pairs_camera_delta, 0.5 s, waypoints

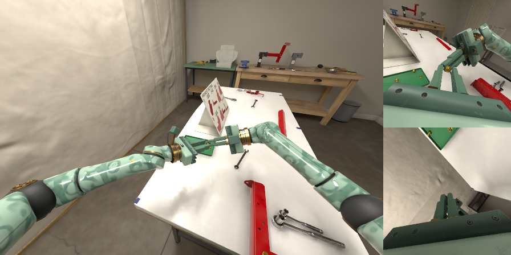R 83 65 542, -91 22 34, 21 98 -7, 5. L 54 70 525, 85 -15 50, 50 50 -71, 21. Base. Head 0 35. Camera 531, 0 -82 -57

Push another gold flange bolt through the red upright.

R: position x=+0 y=+0 z=+0 rotation rx=-0.3 ry=+0.2 rz=-0.3 grip=-4 | L: position x=+1 y=-1 z=+1 rotation rx=-0.3 ry=-0.1 rz=+0.0 grip=-21 | base forward=+0 left=+0 turn_left=+0.0
